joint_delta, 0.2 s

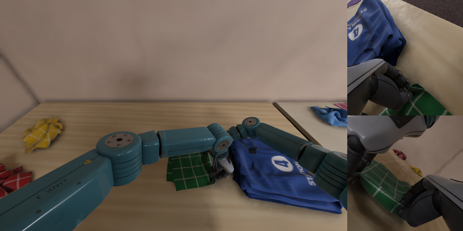R joints 67 36 -76 56 135 -64 -97, 541 -161 805, 0 37 -93, 0 93 37, 0, tips 17 43 122, 21 58 125, 4 56 124. L joints 79 -18 -94 54 78 -66 -17, 422 -161 805, 0 37 -93, 0 93 37, 0, tips 15 -45 122, 23 -58 125, 4 -58 125. Torso joints 276. Base. Head 0 40. Camera 165 0 1341, 77 0 -64, 0 -100 0

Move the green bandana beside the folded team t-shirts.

R503506501508499499506500t499503499i499495498m500502500 L504498503500501496501500t502498498i498505498m500501499 B500500500
